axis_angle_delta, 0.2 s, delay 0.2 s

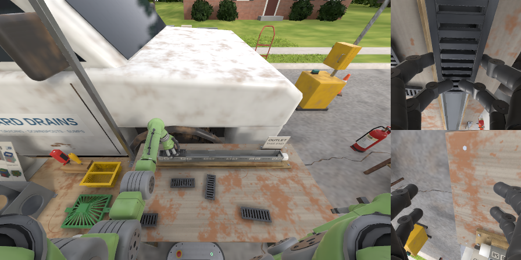R 235 -642 1041, 16 -42 -89, 5 91 -42, 95, tips 19 -55 147, 18 56 147, -18 56 147, -18 -55 147. L 613 125 948, 1 -33 -95, 100 1 1, 51, tips 18 35 147, 18 -32 147, -18 -11 143, -18 11 143. Base. Head 0 45. Camera 111 -2 1655, 71 0 -71, 0 -100 0

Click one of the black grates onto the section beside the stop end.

right position: -0.1 0.0 0.0; gripper: 9.6; thumb: 0.0 -0.1 0.0; index: 0.0 0.0 0.0; middle: 0.0 0.0 0.0; ring: 0.0 0.0 0.0
left position: -0.3 -0.2 -2.1; rotation: 1.00 0.06 0.01 5.5; gripper: 3.6; thumb: 0.1 -0.8 -0.2; index: 0.0 1.4 -0.3; middle: 0.0 -0.6 0.2; ring: 0.0 0.5 0.2
base: 0.0 0.0 0.0
head: 0.1 0.0
